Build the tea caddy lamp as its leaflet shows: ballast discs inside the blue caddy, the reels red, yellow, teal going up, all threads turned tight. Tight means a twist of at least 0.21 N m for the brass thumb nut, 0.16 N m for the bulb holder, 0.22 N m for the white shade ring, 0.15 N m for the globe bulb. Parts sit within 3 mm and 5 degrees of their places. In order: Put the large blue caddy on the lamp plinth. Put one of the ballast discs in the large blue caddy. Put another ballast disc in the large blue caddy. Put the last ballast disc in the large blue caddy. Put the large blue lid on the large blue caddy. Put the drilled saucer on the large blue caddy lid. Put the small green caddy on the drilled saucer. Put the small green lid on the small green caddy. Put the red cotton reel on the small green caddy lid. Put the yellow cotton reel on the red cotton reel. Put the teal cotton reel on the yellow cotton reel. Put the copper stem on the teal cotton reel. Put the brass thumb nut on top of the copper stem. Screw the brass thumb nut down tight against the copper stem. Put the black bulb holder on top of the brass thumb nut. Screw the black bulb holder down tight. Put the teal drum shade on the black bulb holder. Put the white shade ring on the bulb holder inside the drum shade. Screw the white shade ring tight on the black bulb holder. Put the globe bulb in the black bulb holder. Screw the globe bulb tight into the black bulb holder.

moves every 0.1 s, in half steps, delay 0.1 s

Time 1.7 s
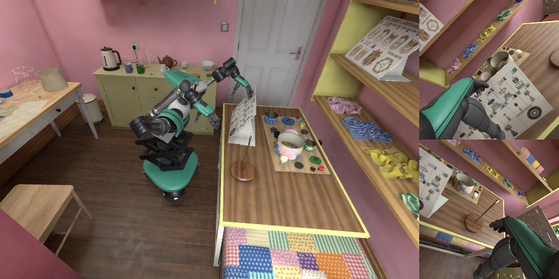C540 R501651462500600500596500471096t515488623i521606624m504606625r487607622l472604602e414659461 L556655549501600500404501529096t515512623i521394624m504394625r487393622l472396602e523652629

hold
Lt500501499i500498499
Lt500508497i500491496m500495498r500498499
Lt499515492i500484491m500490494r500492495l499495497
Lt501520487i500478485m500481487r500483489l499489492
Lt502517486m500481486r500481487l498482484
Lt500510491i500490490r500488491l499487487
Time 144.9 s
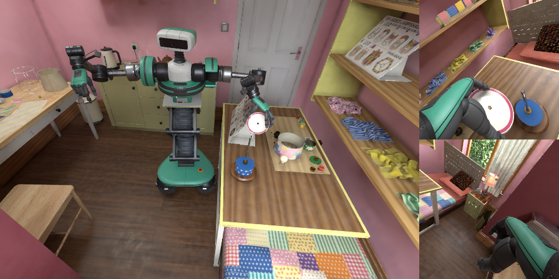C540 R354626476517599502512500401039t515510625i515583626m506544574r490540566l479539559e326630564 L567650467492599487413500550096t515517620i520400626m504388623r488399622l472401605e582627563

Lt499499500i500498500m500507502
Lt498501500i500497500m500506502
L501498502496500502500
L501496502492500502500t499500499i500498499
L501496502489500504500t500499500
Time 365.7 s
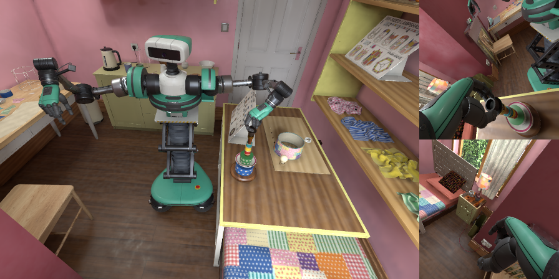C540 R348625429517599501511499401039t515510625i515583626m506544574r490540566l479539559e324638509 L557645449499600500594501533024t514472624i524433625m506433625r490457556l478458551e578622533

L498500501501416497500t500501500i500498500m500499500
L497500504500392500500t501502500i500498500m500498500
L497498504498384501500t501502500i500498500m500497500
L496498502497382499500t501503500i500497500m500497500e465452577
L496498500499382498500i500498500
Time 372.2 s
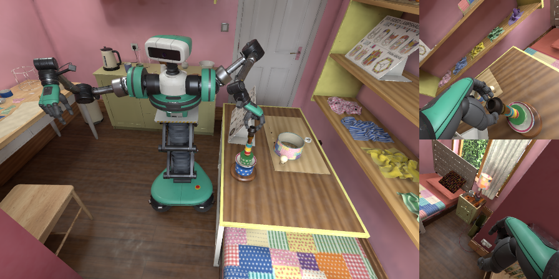C540 R349625429517599501511499401039t515510625i515583626m506544574r490540566l479539559e324638509 L557645449500600500400500500034t515478624i524428625m506428626r490461565l478460558e559579528

L500500500500450500500
L501498502500484500500l500501501
hold
hold
L500500500500504500500t500497500i499503500m500503500
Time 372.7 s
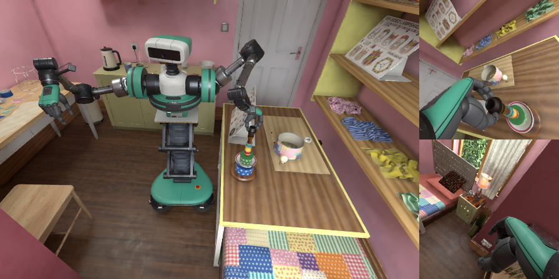C540 R348625429517599501511499401039t515510625i515583626m506544574r490540566l479539559e324638509 L557645449500600500409500459034t515478624i524428625m506428626r490460566l479461560e556576517

L501502497500506500500t500495500i499506500m500506500
L502500499501508502500
L501500502501514502500t500496500i500501500m500501500
L499500503498544501500t500499500
L498500501500578500500t500494499i500505499m500504499r500500499l500500499
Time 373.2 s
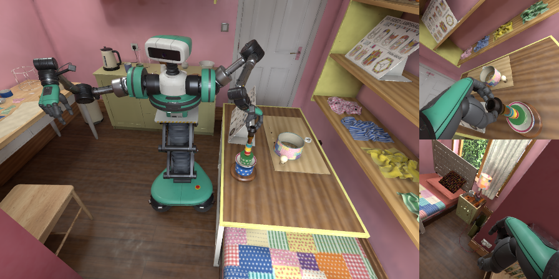C540 R349625429517599501511499401039t515510625i515583626m506544574r490540566l479539559e324638509 L557645449500600500407500464026t515474625i524432626m506432626r490460566l479461560e557577518

L499498503501602502500t500488497i499509498m500508497r500500497l501500497
L500500504501612502500t501483495i499511497m500511496e547566602
L499500503501616502500t500484495r500500497l501499497
L497500504500616500500m500508497r500500497l501499497e517562609
L499500503500616500500r500500497
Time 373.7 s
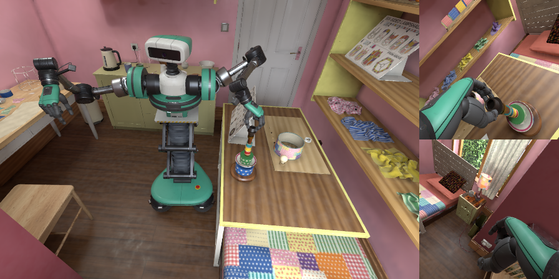C540 R349625429517599501511499401039t515510625i515583626m506544574r490540566l479539559e324638509 L557645449499600501411499545024t517472624i524433625m506434625r490460563l479461557e567590540

L499500503501616502500r500500497l500500498
L499500503499616503500r500500497l500500498
L501500502499614503500
L501500502499614503500m500509497r500499497l500499498
L501500502501616502500
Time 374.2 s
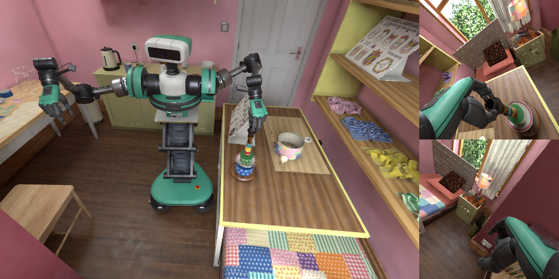C540 R349625429517599501511499401039t515510625i515583626m506544574r490540566l479539559e324638509 L557645449500600500489500599024t516472624i524433625m506433625r491460559l479460553e568604557

L503500501501616502500
L503500501501618502500r499499499l500499499
L503500501501618502500
L503500501501614502500
L502498499500578500500t499487496i498508498m501508497r500498499
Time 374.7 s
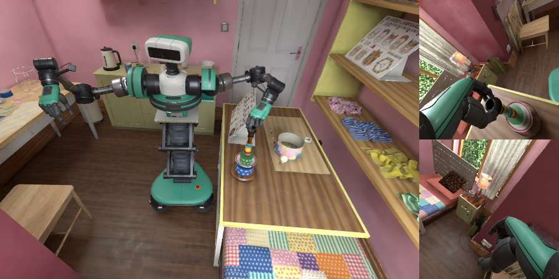C540 R348625429517599501511499401039t515510625i515583626m506544574r490540566l479539559e324638509 L557645449500600500578500563024t516472624i524433625m506433625r490458556l478459551e576618542

L502498499500534500500t499490497i499507498m501506498
Lt499488497
Lt499487497i499508498m500507498
Lt499486496
Lt500492498i499505499m500504499
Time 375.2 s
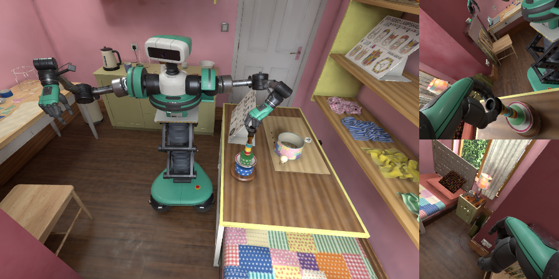C540 R348625429517599501511499401039t515510625i515583626m506544574r490540566l479539559e324638509 L557645449500600500594500533024t516472624i524433625m506433625r490457556l478458551e578622532

L501500502500496500500t500499500i500501500m500501500
L501500502500476500500t500501500i500499500m500499500
L499500503499438498500t500502500i500498500m500499500
L499500503501404497500t500502500i500498500m500498500
L497498504499388498500t500503500i500497500m500498500
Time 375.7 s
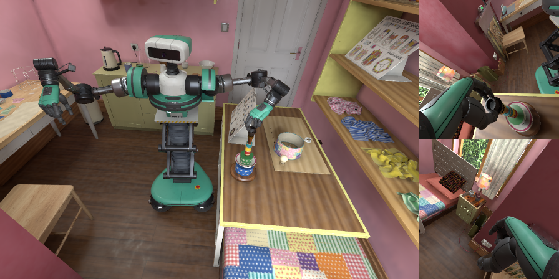C540 R349625429517599501511500401039t515510625i515583626m506544574r490540566l479539559e324638509 L557645449500600500582500557028t516474624i525431626m506431626r490457556l478458551e577620538

L496498502497382499500m500497499e465452586
L496498502497382499500
L496500500497384499500m500499500
L497500499497386499500t500501500i499500500r500501502l501502502e466430521
L496500497499386498500r500502506l501502506
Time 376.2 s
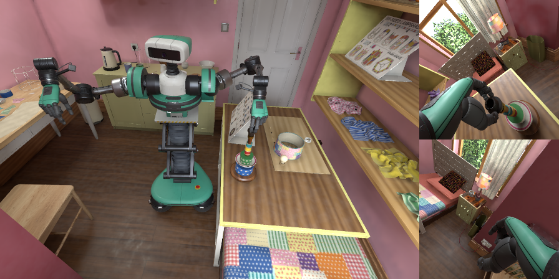C540 R349625429517599501511499401039t515510625i515583626m506544574r490540566l479539559e324638509 L557645449500600501497499600034t516477624i525428626m506428625r490457556l478458551e569607556

L497498499499386498500r500502504
L498498496499384498500r500503504l500501503
L501498497496382497500r500502504l500500502
L500500496499382498500l500500502
L501500497499382498500e479442384
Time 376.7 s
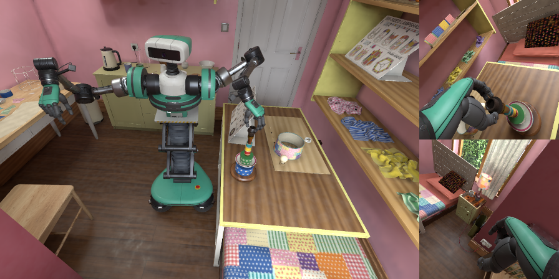C540 R348625429517599501511499401039t515510625i515583626m506544574r490540566l479539559e324638509 L557645449500600500415500552034t516478624i524429626m506428626r490461563l479461557e566591545

L499502498500384500500r500499502l500500502
L499500498499384498500
L499500498500400500500
L499500498500440500500
hold
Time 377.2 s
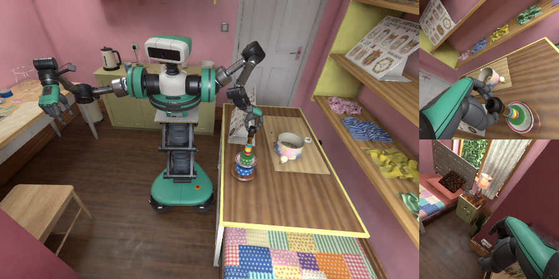C540 R348625429517599501511499401039t515510625i515583626m506544574r490540566l479539559e324638509 L557645449501600500408500462034t516478624i524429626m506428626r490460566l478461559e559579519

hold
hold
hold
hold
L500498500500504500500t499496500i500505500m500505500
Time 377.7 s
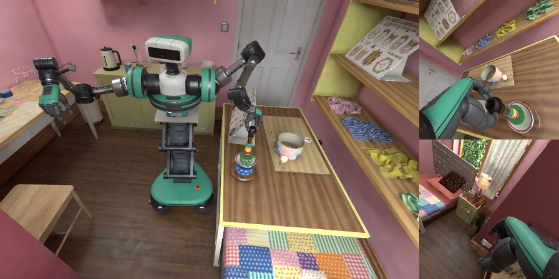C540 R348625429517599501511499401039t515510625i515583626m506544574r490540566l479539559e324638509 L557645449500600500409500459034t516478624i524429626m506428626r490460566l478461559e558578517

L500498500500506500500i500506500m500506500
L501498502500506500500t500496500i500506500m500506500
L500500500501512502500t500496500i500500499m500501499
L500500500501544502500t501500500i500503499m500502499e515510535
L498500501501578502500t500494498i499506498m500505498r500500499l500500499
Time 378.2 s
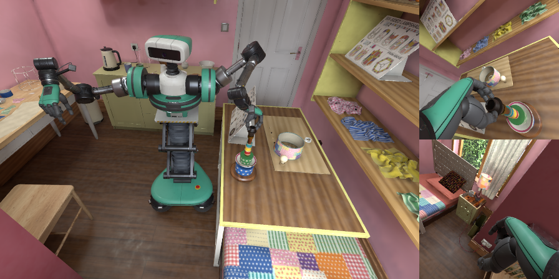C540 R349625429517599501511499401039t515510625i515583626m506544574r490540566l479539559e324638509 L557645449500600500406500466027t515474624i524431626m506432626r490460566l478461559e558579518

L499498503500602500500t501488496i499509498m500509497r500500497l501500497
L499500503500612500500t501484496i498510498m500510497e545566603
L499500503500616500500t500485496r500500497e532568612
L497500504501618502500r500500497l501500498
L497500504501618502500i499509498l500500498e502554604
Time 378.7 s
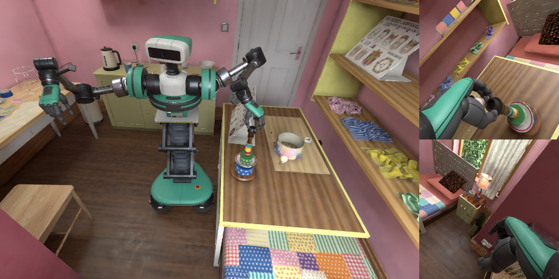C540 R349625429517599501511499401039t515510625i515583626m506544574r490540566l479539559e324638509 L557645449500600500415500553023t516472624i524434625m506434625r490460562l479461557e567590539

L497500504501618502500t499485496r500500497l500500498
L499500503499614503500r500500497l500500498
L499502503499612503500
L501502502499614503500r500499498l500499498
L501500502501616502500
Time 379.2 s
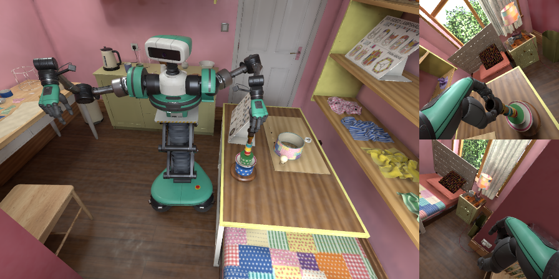C540 R349625429517599501511499401039t515510625i515583626m506544574r490540566l479539559e324638509 L557645449500600500498500600023t515472624i524434626m506433626r491460558l479461553e568604557

L503500501501618502500
L503500501501618502500r499499499l500499499
L503500501501618502500
L503500501501614502500
L503500501500578500500t501485496r500499499l500499499
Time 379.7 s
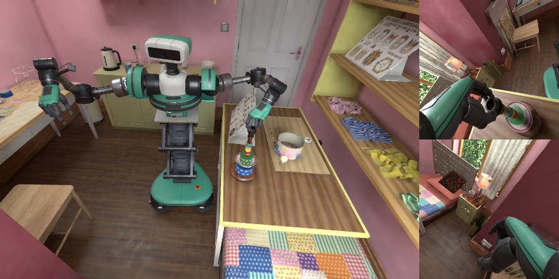C540 R348625429517599501511499401039t515510625i515583626m506544574r490540566l479539559e324638509 L557645449500600500584500555023t515472624i524434626m506433626r490459557l478459552e576618542

L503500501500534500500
hold
hold
hold
L503500501502496499500t500492498i499505499m500505498r500499500
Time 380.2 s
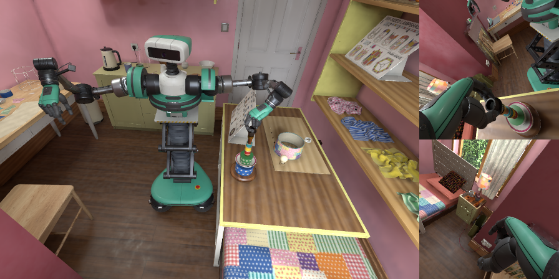C540 R348625429517599501511499401039t515510625i515583626m506544574r490540566l479539559e324638509 L557645449499600500595501532023t515472624i524434626m507433626r490458556l478458551e578622533

L501500502501486497500t500499500i500501500m500501500r500499500
L501500502499452498500t500501500i500499500m500499500r500501500
L501500502499416498500t500501500i500498500m500499500r500501500
L499500503499392498500t501502500i500498500m500498500
L499500503499384498500t501503500i500498500m500498500e469456593
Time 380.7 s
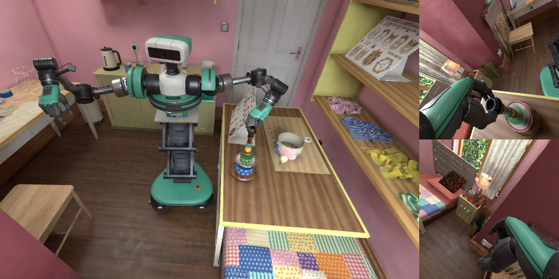C540 R349625429517599501511499401039t515510625i515583626m506544574r490540566l479539559e324638509 L557645449500600501576499565028t514474624i525431626m507431626r490458556l478458551e577619541

L498500501499380498500t500504500i500497500m500497500
L497500499497380499500t500502500m500497499
L496500500497384499500
L496498500496386497500i499499499m500500499r500501504l500501501
L497498499498386496500t500501500l501502505
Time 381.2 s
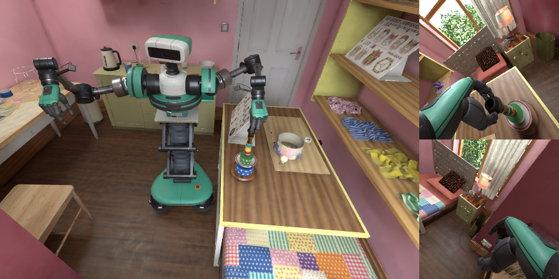C540 R349625429517599501511499401039t515510625i515583626m506544574r490540566l479539559e324638509 L557646449499600501485499599035t515477624i525428626m507427625r490458556l478458551e568605557

L498498496498384496500r500501507l500502504
L498498496498384496500l501502506
L498500496497384499500r500500504
L501500497497384499500l501500504e488450388
L501500497499382498500r500500502l500500502
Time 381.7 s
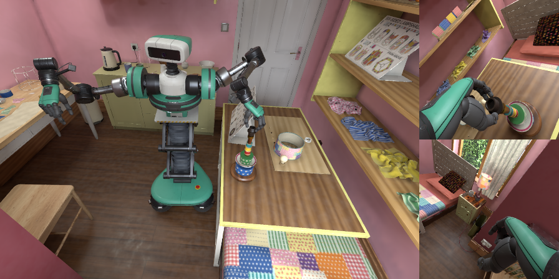C540 R348625429517599501511499401039t515510625i515583626m506544574r490540566l479539559e324638509 L556645449500600500409500542035t515478624i524428625m507428625r490460564l479461558e566590542

L499500498501382497500e454440388
L498500496500388500500
L499500498500424500500
hold
hold
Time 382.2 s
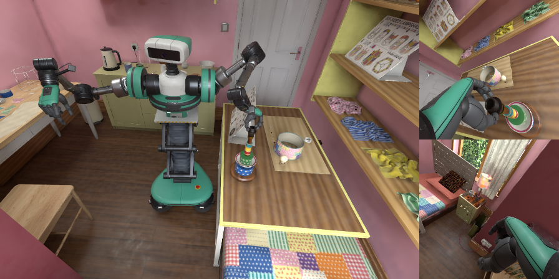C540 R348625429517599501511500401039t515510625i515583626m506544574r490540566l479539559e324638509 L557646449501600500409501460035t515478624i524428625m507428625r490460566l479461559e558579517

hold
hold
L499500498500502500500t500496500i500504500m500505500
L499500498500504500500t500490500i500509500m500510500
L500500500500508500500t500497500i500501500m500501500
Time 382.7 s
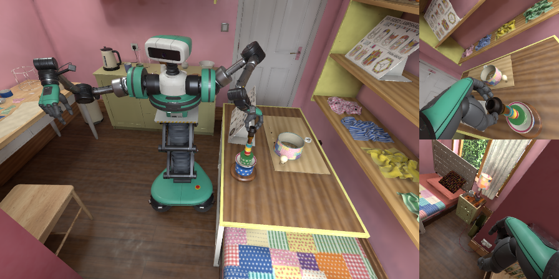C540 R348625429517599501511499401039t515510625i515583626m506544574r490540566l479539559e324638509 L557646449500600500408500460031t515476624i524430625m507430625r490460566l479461559e558579517

L501500502501514502500t501494499i499501500m499502499r500500499l500500499
L498500501501544502500t501489497i499503499m499504498r500500497l501500497
L499500503501578502500t501486496i499506499m500506498
L499498503498602501500t500490497i500504499m500505498r500500497l501499497e546550591
L502498504498612501500t500487496i499508498m500508497r500500497l501499497
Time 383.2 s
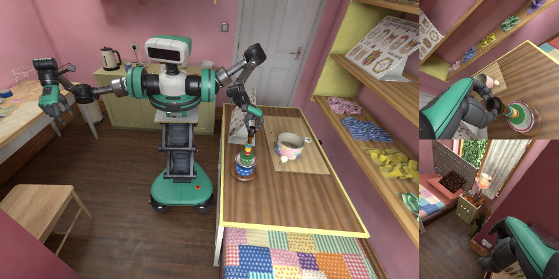C540 R348625429517599501511500401039t515510625i515583626m506544574r490540566l479539559e324638509 L557646449500600501400500497024t516471624i523432625m506432625r490460563l479461557e562582524

L502498504500616500500t499486496e529564610
L499500503503616501500r500500497l500500498
L499500503501616502500m500507498r500500497l500500498
L499500503501616502500
L501500502499614503500
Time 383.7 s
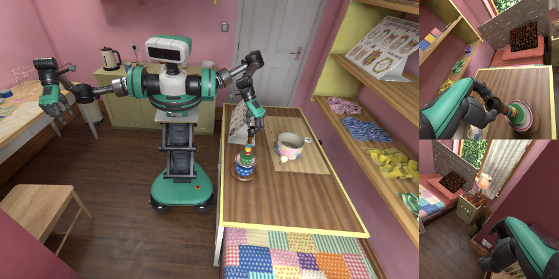C540 R349625429517599501511499401039t515510625i515583626m506544574r490540566l479539559e324638509 L556646449500600501444499583024t515471624i523432625m506432625r491460559l479460553e568597549

L501500502499612503500r499499499l500499499
L503500501499612503500
L503500501500616500500
L503500501500618500500r500499499l500499499
L504500498501618502500
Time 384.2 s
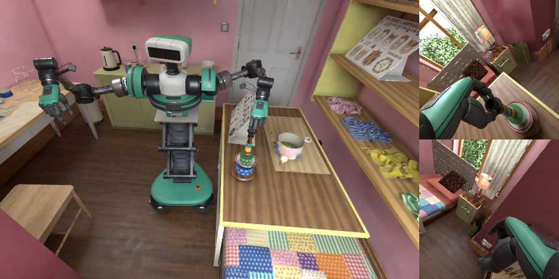C540 R349625429517599501511499401039t515510625i515583626m506544574r490540566l479539559e324638509 L557646449500600500538500593024t514471624i523433625m506432625r490459557l479459552e571611554

L504500498501618502500
L504500498500612500500r500499499
L502500499500578500500
hold
hold
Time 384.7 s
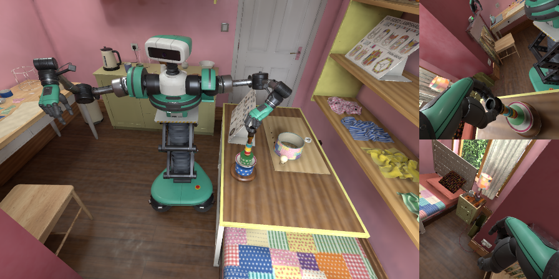C540 R349625429517599501511499401039t515510625i515583626m506544574r490540566l479539559e324638509 L557646449499600500594501533024t515472624i523433625m506433625r490458556l478458551e578622534

hold
Lt499492498i500504499m500504499
L500498500502488499500t500499500i500501500m500501500
L500498500501452497500t500501500i500499500m500499500
L499500503499412498500t500501500i500498500m500498500
